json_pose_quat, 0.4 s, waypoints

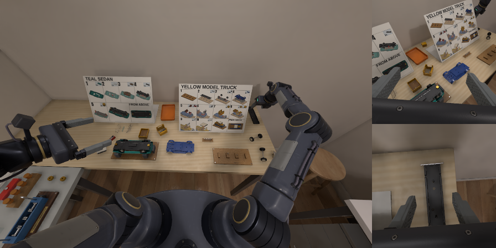R 701 -471 886, 41 0 -91, 1 -100 0, 60. L 291 304 1144, 71 -55 -44, -66 -74 -13, 110. Base. Camera 48 1 1497, 62 2 -78, 3 -100 0
{"right": {"position": [0.701, -0.471, 0.886], "rotation": [0.001, -0.978, -0.005, -0.208], "gripper": 0.060}, "left": {"position": [0.291, 0.304, 1.144], "rotation": [0.133, 0.782, -0.333, 0.510], "gripper": 0.110}, "base": [0.000, 0.000, 0.000]}

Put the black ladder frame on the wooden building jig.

{"right": {"position": [0.700, -0.470, 0.818]}, "left": {"rotation": [0.132, 0.781, -0.333, 0.511]}}
